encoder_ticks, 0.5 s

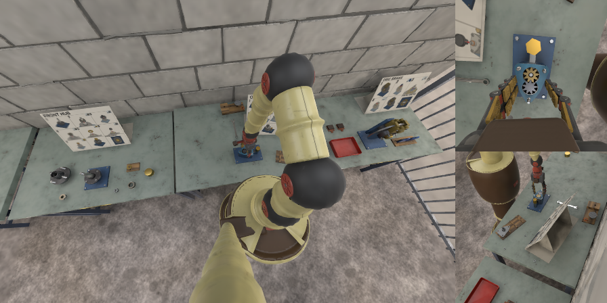R joints -3 10 55 106 -15 7 98, 405 12 87, 3 -3 -100, -99 -16 -2, 66. Torso joints 410. Base. Camera 33 185 1027, 37 -5 -93, -12 -99 0
2013,2163,2674,3256,1883,2130,3165,66,410,0,0,2048

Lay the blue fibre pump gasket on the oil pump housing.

2009,2158,2678,3263,1886,2127,3174,60,410,0,0,2048
